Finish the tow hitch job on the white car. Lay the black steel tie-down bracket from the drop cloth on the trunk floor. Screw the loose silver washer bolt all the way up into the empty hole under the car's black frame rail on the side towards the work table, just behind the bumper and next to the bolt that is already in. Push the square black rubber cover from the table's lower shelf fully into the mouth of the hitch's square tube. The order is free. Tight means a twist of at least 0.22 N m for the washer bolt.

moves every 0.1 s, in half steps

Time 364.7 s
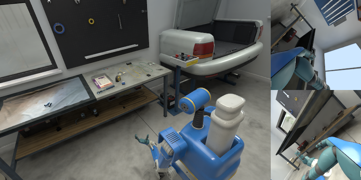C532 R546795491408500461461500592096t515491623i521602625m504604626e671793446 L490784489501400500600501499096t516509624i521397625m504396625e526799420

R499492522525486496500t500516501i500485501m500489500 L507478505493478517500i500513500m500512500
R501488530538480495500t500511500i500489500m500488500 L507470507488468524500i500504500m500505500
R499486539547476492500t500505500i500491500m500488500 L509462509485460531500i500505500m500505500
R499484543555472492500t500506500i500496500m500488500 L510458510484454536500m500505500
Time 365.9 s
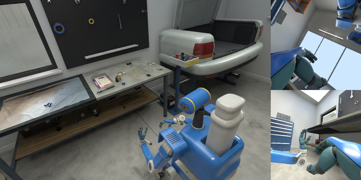C532 R546790512438561450422444528050t515514624i521579626m504580625e668789497 L498764496542423549550564558069t515495624i521412625m504412625e513796417

R498482540557472492500 L519454508483452537500
R497484539559470490500 L519452508482450539500
R496484537557470492500 L519454508482450539500
R498484538559470490500 L519452508483452537500
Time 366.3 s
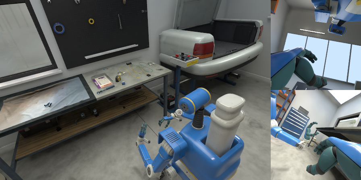C532 R546788520450580467417445491052t515513624i521580625m504580625e664781512 L502756499539440570512579560069t515495624i521412625m504412625e509795407

R499484536557470492500 L520452509483452537500
R499486536557472492500 L520452509483452537500
R499486536557472492500 L519456508484456536500
R499486539559472490500 L517462507486460530500
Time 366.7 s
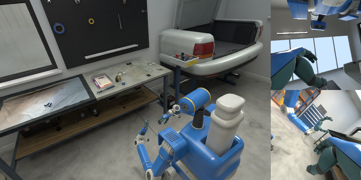C532 R546786528459591491419459457052t515513624i521580625m504580625e659773523 L505748502527457586475583549069t515495624i521412625m504412625e508793397

R499486536559470490500 L513472506489470522500
R499488536556470491500 L509482504492480514500
R500490532553472491500 L504488501
R499492529546476494500
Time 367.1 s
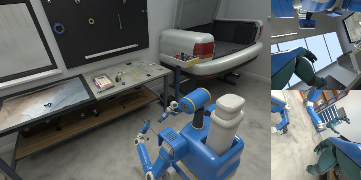C532 R546785536464592518429485432052t515513624i521580625m504580625e655764531 L506745503518465592459582540069t515495624i521412625m504412625e508792393

R501492520535482496500
R501494516522490496500
R501496506511496498500
hold
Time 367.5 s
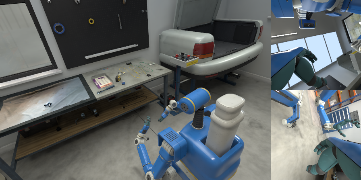C532 R546784540464588530435500424052t515513624i521580625m504580625e654761534 L506745503518465592459582540069t515495624i521412625m504412625e508792393

R500496500
R500496500500500500500
hold
B500501500
B501504500
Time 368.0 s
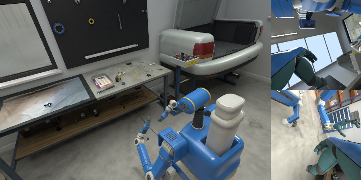C532 R546784540464588531435500424052t515513624i521580625m504580625e654761534 L506745503518465592459582540069t515495624i521412625m504412625e507792393

B503509500
B504514500
B506519500
B507524500
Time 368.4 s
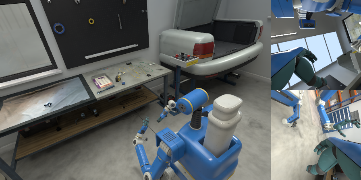C532 R541784539464588531435500424052t515513624i521580625m504580625e649761533 L501744502518465592459582540069t515495624i521412625m504412625e502792391

B508528500
B509533500
B511537500
B512541500
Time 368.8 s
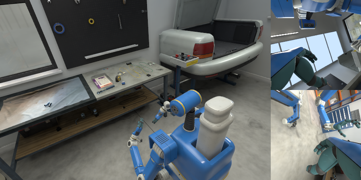C532 R527784536464588531435500424052t515513624i521580625m504580625e635761529 L488744498518465592459582540069t515495624i521412625m504412625e489792388

B513545499
B514549499
B516553500
B517557500
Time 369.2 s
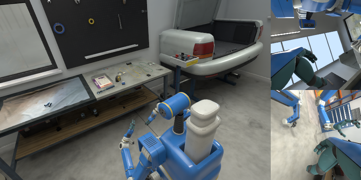C532 R507784531464588531435500424052t515513624i521580625m504580625e615761525 L468745494518465592459582540069t515495624i521412625m504412625e469792384

B518560500
B518563500
B519565500
B520567500
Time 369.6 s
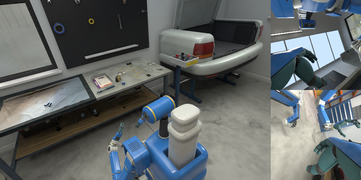C532 R481784525464588531435500424052t515513624i521580625m504580625e589761518 L441745488518465592459582540069t515495624i521412625m504412625e442792377

B520569500
B520571500
B521573499
B522574499
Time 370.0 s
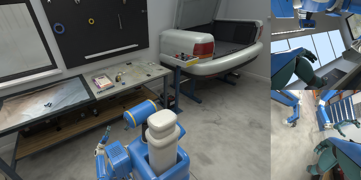C532 R451784518464588531435500424052t515513624i521580625m504580625e560761511 L412745481519465592459582540069t515495624i521412625m504412625e413792370

B522575500
B522576500
B522576500
B522575500
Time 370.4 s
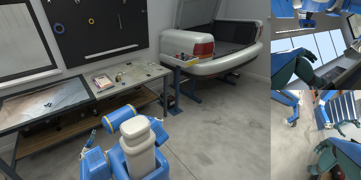C532 R420784510464588531434500424052t515513624i521580625m504580625e528761504 L380745473519465592459582540069t515495624i521412625m504412625e381792363

B522575500
B522575499
B522574499
B521573500
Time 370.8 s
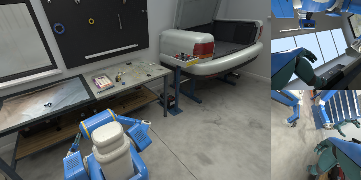C532 R388784503464588531434500425052t515513624i521580625m504580625e497761496 L348745466519465592459582540069t515495624i521412625m504412625e349792356

B521570500
B520568500
B519565500
B518564500
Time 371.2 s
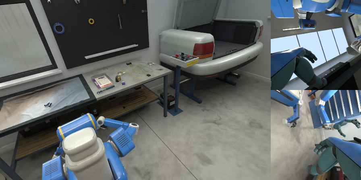C532 R359784496464588531434500425052t515513624i521580625m504580625e467761490 L319745459519465592459582540069t515495624i521412625m504412625e320792349

B518561500
B517558500
B516555500
B515550500
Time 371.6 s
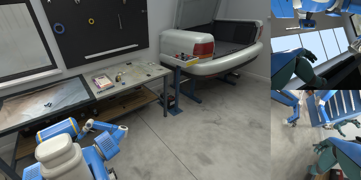C532 R334784491465588531434500425052t515513624i521580625m504580625e443761484 L294745453519465592459582540069t515495624i521412625m504412625e296792343

B514547500
B513544499
B511540499
B510535500
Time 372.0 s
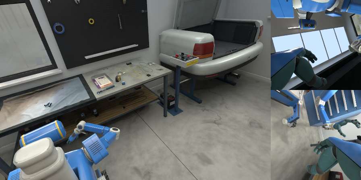C532 R316784486465588531434500425052t515513624i521580625m504580625e424761479 L276745449519465592459582540069t515495624i521412625m504412625e277792339

B509530500
B508526500
B506521500
B504516500
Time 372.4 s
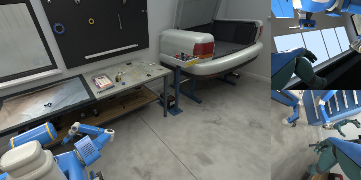C532 R304784484465588531434500425052t515513624i521580625m504580625e413761477 L264745447519465592459582540069t515495624i521412625m504412625e265792337

B503511500
B502507500
B503503500
B510501500
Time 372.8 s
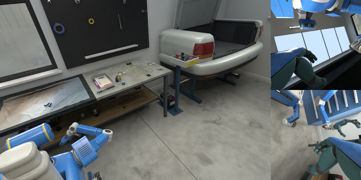C532 R301784483465588531434500425052t515513624i521580625m504580625e409761476 L261745446519465592459582540069t515495624i521412625m504412625e262792336

B522500500
B536501501
B548502501
B557502500
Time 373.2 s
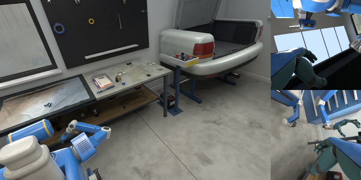C532 R294784494464588531434500425052t515513624i521580625m504580625e402761488 L254744457519465592459582540069t515495624i521412625m504412625e255792347

B563502500
B565502501
B566503501
B563503500
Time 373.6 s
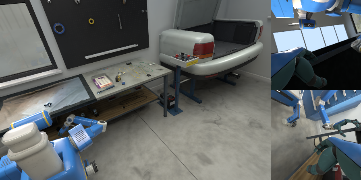C532 R280784517464588531434500424052t515513624i521580625m504580625e388761511 L240745480518465592459582540069t515495624i521412625m504412625e241792370

B556502500
B547502501
B537501501
B524501500
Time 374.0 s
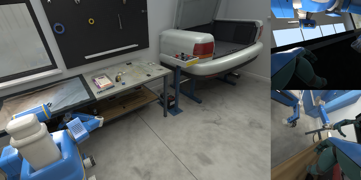C532 R269784534464588531435500424052t515513624i521580625m504580625e377761528 L229745497518465592459582540069t515495624i521412625m504412625e230792387

hold
hold
hold
hold
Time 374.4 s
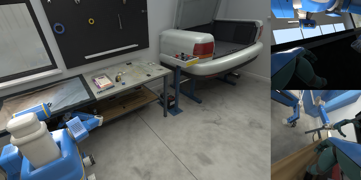C532 R268783536464588531435500424052t515513624i521580625m504580625e376761530 L228744499519465592459582540069t515495624i521412625m504412625e229792389

hold
hold
R491500506 L505502493500498507500
R481504513 L508510486498498513500
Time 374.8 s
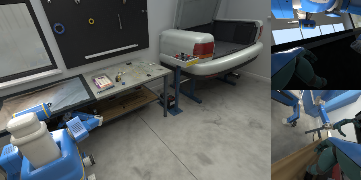C532 R267784537464588531435500424052t515513624i521580625m504580625e376761530 L228745499519465592457581539069t515495624i521412625m504412625e229792389

R462512527 L515524472496494527500
R445518539 L521534461496492537500
R427526554 L525540454495490545500
R416528563 L525540454495490545500
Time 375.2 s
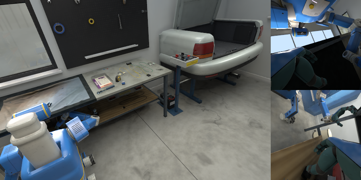C532 R256788545464588530435500424052t515513624i521580625m504580625e366761532 L232752492521473594437570534069t515495624i521412625m504412625e227789380

R413532564 L521530463496492537500
R418534560 L515520476498496523500
R427540554 L508508489499500512500
R436544548 L503502495499500504500
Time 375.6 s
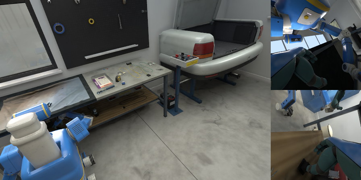C532 R241796556465588530435500424052t515513624i521580625m504580625e348760532 L235756487522477595427560531069t515495624i521412625m504412625e226785373

R449542537
R460536528
R474528519
R484518513
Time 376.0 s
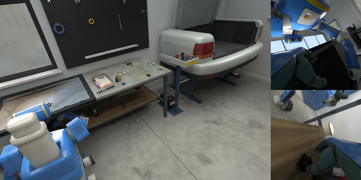C532 R234803561464588531435500424052t515513624i521580625m504580625e337759530 L235756487522478595427560531069t515495624i521412625m504412625e226785372

R493506507
hold
R500496500
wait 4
R500496500
hold
hold
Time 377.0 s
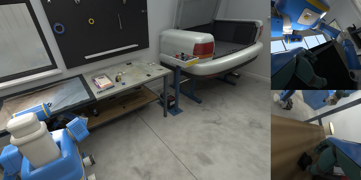C532 R233803562464588531435500424052t515513624i521580625m504580625e335758529 L235756487522477595427560531069t515495624i521412625m504412625e226785372

hold
R499502502t500501500i500499500
R497512505t501507500i500496500m500498500
R491522509t500501500i500499500m501500500
R490530510t500509499i500494499m500497499
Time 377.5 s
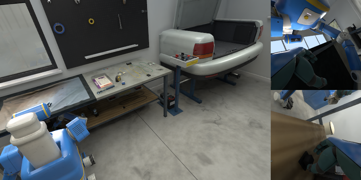C532 R232806563464588531435500424047t515517624i521578625m504579625e333758529 L235756487522477595427560531069t515495624i521412625m504412625e226785372

R489530509t500498500i500501500m500499500
R490530510i500501500
R491522509500500500500
R494514505
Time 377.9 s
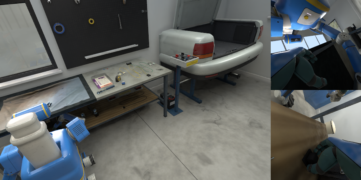C532 R230812565464588530435500424048t515516624i521578625m504578625e328758527 L235756487522477595427560531069t515495624i521412625m504412625e226785372

R496504502
hold
hold
Rt500506500i500494500m500494500
Rt500512500i500488500m500488500
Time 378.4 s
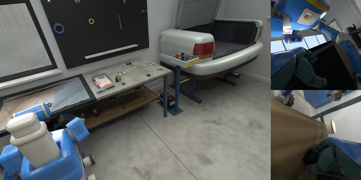C532 R229813565464588531435500424046t515516624i521577625m504577625e327758526 L235756487522477595427560531069t515495624i521412625m504412625e226785372

Rt500512500i500488500m500488500
Rt500501500i500499500m500499500
R503498500t501506498i500496498m500502499
Rt501515496i500491497m500499498
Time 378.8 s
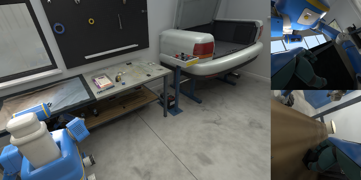C532 R229813565464588531435500424032t515523624i521570625m504570625e327758526 L235756487522477595427560531069t515495624i521412625m504412625e226785372

Rt502521494i499486496m500495498
Rt502518495
Rt503519495i499482496m500493499
Ri500482495
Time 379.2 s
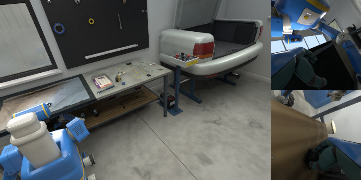C532 R229813565464588531435500424028t514527623i521570625m504568624e327758526 L235756487522477595427560531069t515495624i521412625m504412625e226785372

Rt503519495
hold
R500494500 L503496500t500498501i500501500m500501500
R500488500 L504496501
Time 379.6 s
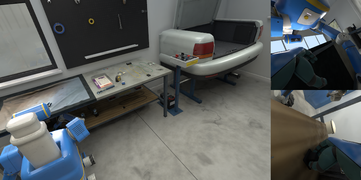C532 R229813565464588531435500424027t514527624i522570625m504567625e327758526 L235756487522477595427560531068t515495624i521412625m504412625e226785372

R501476498 L508498503
R503462500 L513498506
R505448496494500501500 L517496507
R509436487489502502500 L519496508
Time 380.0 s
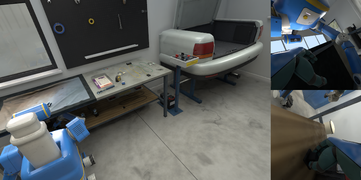C532 R230807565464589530434499424027t514527624i522570625m504567625e329757528 L236756488522477595427560531066t516494625i521413625m504412625e226785373

R515426472478502504500 L519496508
R524422459465504505500 L519498511
R530422448454504506500 L520498509
R533422440447506506500e543510508 L522498511
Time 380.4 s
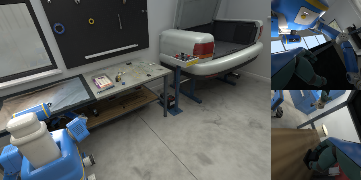C532 R233793557463592513433483428027t514527624i522570625m504567625e335757530 L240756490522477595427560531066t516493625i521413625m504412625e227786374

R536424435444506507500e545520502 L520496509
R537422433443506508500t504520494e544526497 L522496511
R539424432443506508500e543534488 L520496509
R537424431443506508500 L520498509
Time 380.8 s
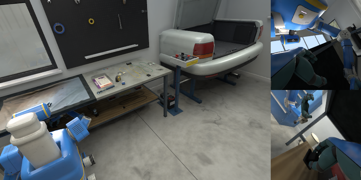C532 R240779544458589481432455442027t515527624i522570625m504567625e343762530 L244756492522477595427560531066t516493625i521413625m504412625e228787376

R537426431443506508500 L519498511499500502500
R537426431443506508500 L520498514
R539426432443506508500 L519494521
R537426431443506508500 L519492528
